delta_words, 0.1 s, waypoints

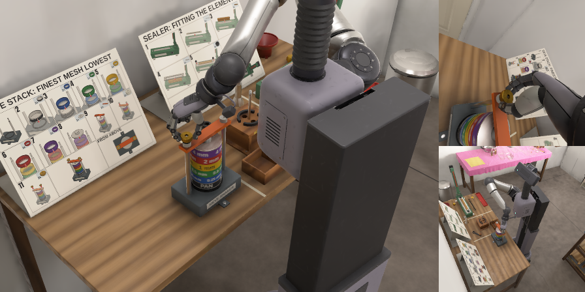R -73 817 983, -1 100 0, -100 -1 -2, 25, tips 13 21 104, 20 58 105, 5 58 105, -8 34 54. Base. Camera 1054, 0 65 76, 100 -1 0

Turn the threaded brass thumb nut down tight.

R away 1 cw 1 close 15t501509498i499496499m500495498r500500499 B500500499
